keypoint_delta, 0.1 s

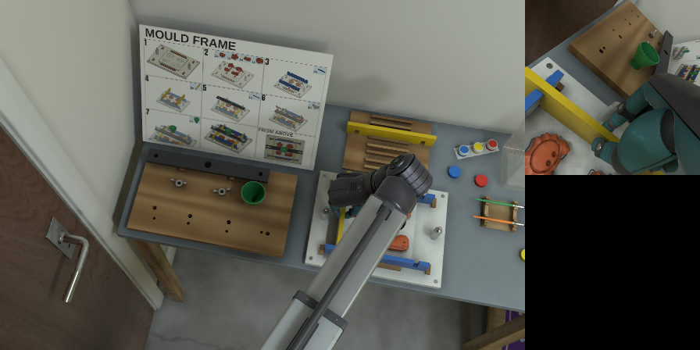R 174 1280 475, 5 100 1, -98 5 17, 0, tips 22 39 122, 22 58 122, 5 29 74, -8 27 70, -17 29 63. Base. Camera 1318, 0 92 40, 100 1 0

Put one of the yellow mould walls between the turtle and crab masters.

R500503501t502512495i499493498r500500498l501500501 B500500500
